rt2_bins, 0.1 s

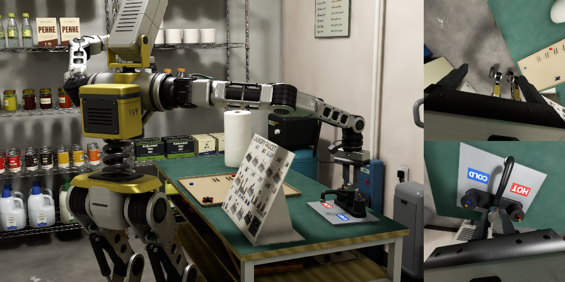R 325 -689 101, 1 0 -100, 40 92 0, 27. L 511 264 410, 0 0 -100, 2 -100 0, 110. Base. Camera -1357 -988 581, 88 43 -19, 44 -90 -2

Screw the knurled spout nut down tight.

0 128 128 128 128 128 128 170 128 128 128 128 128 128 0 128 128 128
